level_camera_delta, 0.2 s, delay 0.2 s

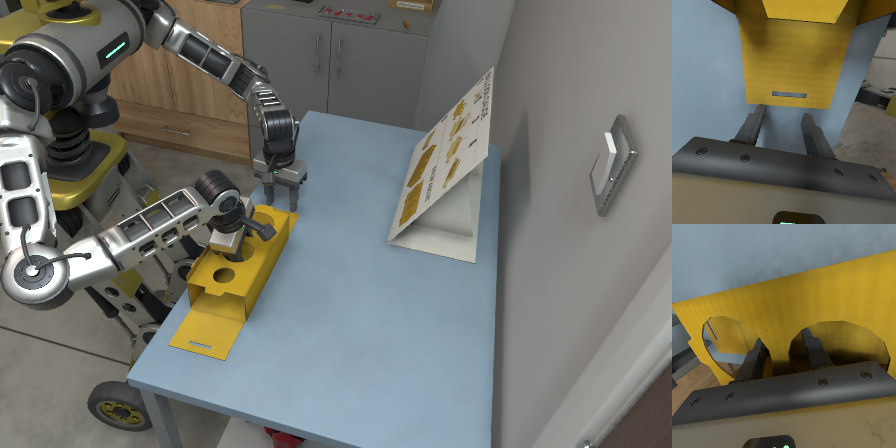R -150 714 739, 11 94 33, -21 34 -92, 48. L -85 724 911, 2 100 4, -91 1 41, 50. Base. Camera 1537, 4 65 76, 100 -6 0

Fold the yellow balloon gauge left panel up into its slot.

R500512500502500500502 L498491496482498485501 B500500500
